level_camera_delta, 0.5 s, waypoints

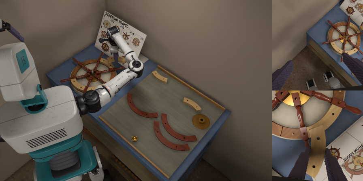R -132 1179 1174, 1 99 12, 4 -12 99, 36. L -627 781 882, 12 93 35, 97 -19 16, 128. Base. Camera 1311, 0 80 60, 100 0 0

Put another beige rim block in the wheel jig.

R305517554501464500464 L500500500500500500500 B500500500
